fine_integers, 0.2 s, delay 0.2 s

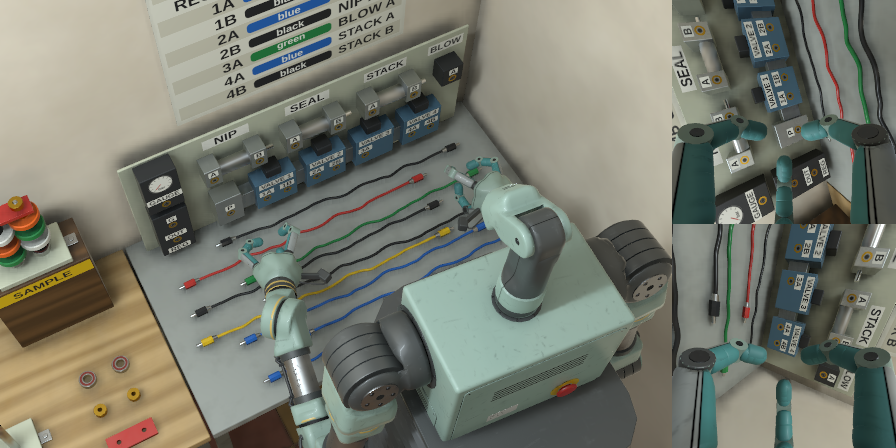R 508 -207 147, 90 22 -38, 43 -25 87, 41, tips 0 -29 132, 25 14 132, -24 14 132. L 508 205 148, 90 -23 -38, -43 -24 -87, 41, tips 0 29 133, 25 -14 133, -25 -14 133. Base. Camera -391 435 1761, 47 -19 -86, -39 -92 -1
50822,-20674,14730,16749,14992,13370,4096,0,-2901,13247,2465,1396,13218,-2440,1393,13218,50806,20520,14797,-16692,15079,-13324,4139,0,2880,13269,2501,-1397,13258,-2501,-1395,13258,0,0,0

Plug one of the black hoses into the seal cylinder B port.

50418,-20597,14953,16707,14965,13389,4149,0,-2913,13249,2492,1402,13229,-2465,1399,13229,50393,20616,14960,-16663,15052,-13356,4154,0,2873,13355,2528,-1404,13270,-2527,-1403,13270,2054,-729,-142
